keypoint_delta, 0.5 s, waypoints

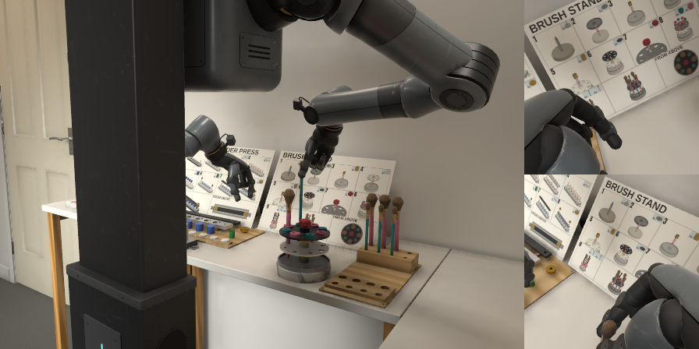R 113 191 1152, -41 91 -2, 28 15 95, 0, tips 16 36 124, 24 54 125, 6 45 64, -13 42 57. L -52 274 1247, 20 97 -16, -54 -2 -84, 20, tips 17 -21 123, 26 -71 124, 6 -44 75, -13 -40 67. Base. Camera 1250, 0 17 99, 100 -1 0

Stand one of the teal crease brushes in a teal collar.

R500552499501500500501500500t503509497i499490496m500500500r500499501 L500500500t500501500i500501500m500500499r500500500 B500500500
